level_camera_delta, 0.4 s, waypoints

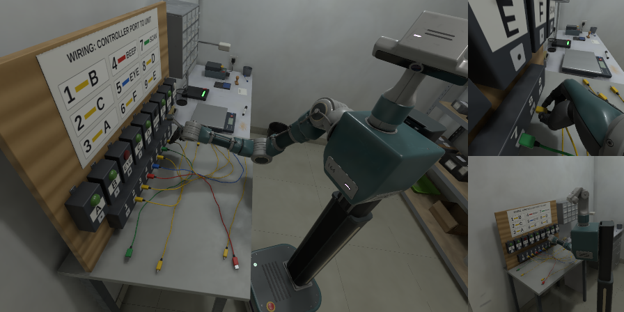R -206 696 877, -57 82 6, 11 0 99, 2, tips 14 34 124, 16 57 126, 7 45 63, -10 43 56, -22 41 51. Base. Camera 1562, 10 65 76, 99 -15 0

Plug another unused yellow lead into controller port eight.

R496501500500500500498t502514496i502485495m500500500r500500499l501499500 B500500500
